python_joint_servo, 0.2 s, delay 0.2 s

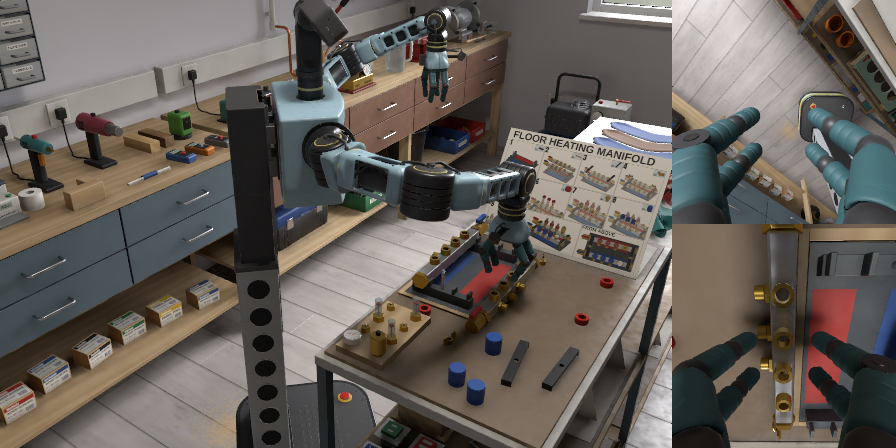R joints 104 66 -114 108 -88 77 86, 451 -302 96, 0 0 -100, -71 71 0, 46, tips 19 -31 131, 19 31 131, -19 31 131, -19 -31 131. L joints 101 64 -74 92 -84 115 -60, 463 360 310, 0 0 -100, 0 -100 0, 40, tips 19 28 131, 19 -28 131, -19 -28 131, -19 28 131. Torso joints 734. Base. Camera -103 -1535 889, 12 88 -46, 99 -15 -2
right.servo_j([1.811, 1.143, -1.993, 1.879, -1.536, 1.349, 1.495])
right.gripper.move(0.046)
right.move_thumb(0.019, -0.031, 0.131)
right.move_index(0.019, 0.031, 0.131)
right.move_middle(-0.019, 0.031, 0.131)
right.move_ring(-0.019, -0.031, 0.131)
left.servo_j([1.767, 1.123, -1.298, 1.606, -1.462, 2.014, -1.051])
left.gripper.move(0.040)
left.move_thumb(0.019, 0.028, 0.131)
left.move_index(0.019, -0.028, 0.131)
left.move_middle(-0.019, -0.028, 0.131)
left.move_ring(-0.019, 0.028, 0.131)
torso.move(0.734)
base.move(0.000, 0.000, 0.000)

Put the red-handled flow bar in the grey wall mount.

right.servo_j([1.746, 1.127, -2.017, 1.853, -1.578, 1.275, 1.495])
right.move_index(0.019, 0.031, 0.132)
right.move_middle(-0.019, 0.031, 0.132)
left.servo_j([1.767, 1.122, -1.298, 1.605, -1.462, 2.014, -1.051])
left.move_thumb(0.019, 0.028, 0.132)
